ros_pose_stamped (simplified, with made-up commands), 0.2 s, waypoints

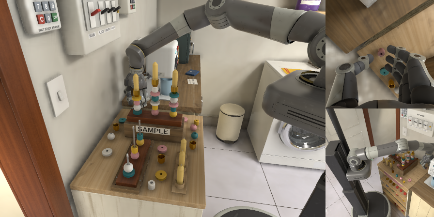R 766 202 60, 8 6 -100, -99 -8 -8, 33, tips 0 -29 175, 30 28 178, 0 27 178, -30 27 178. Base. Camera -44 728 564, 65 -59 -48, -66 -75 2
pose: {position: {x: 0.7662, y: 0.2021, z: 0.0602}, orientation: {x: -0.735, y: 0.676, z: -0.007, w: 0.049}}
gripper: {position: 0.0330}
thumb: {thumb_x: 0.0000, thumb_y: -0.0292, thumb_z: 0.1755}
index: {index_x: 0.0303, index_y: 0.0276, index_z: 0.1782}
middle: {middle_x: 0.0000, middle_y: 0.0271, middle_z: 0.1776}
ring: {ring_x: -0.0303, ring_y: 0.0270, ring_z: 0.1779}
base: {forward: 0.0000, left: 0.0000, turn_left: 0.000}

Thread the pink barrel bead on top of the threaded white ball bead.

pose: {position: {x: 0.7668, y: 0.2028, z: 0.0489}, orientation: {x: -0.736, y: 0.676, z: -0.002, w: 0.025}}
gripper: {position: 0.0326}
thumb: {thumb_x: 0.0000, thumb_y: -0.0293, thumb_z: 0.1754}
index: {index_x: 0.0303, index_y: 0.0279, index_z: 0.1782}
middle: {middle_x: 0.0000, middle_y: 0.0264, middle_z: 0.1775}
ring: {ring_x: -0.0303, ring_y: 0.0264, ring_z: 0.1773}
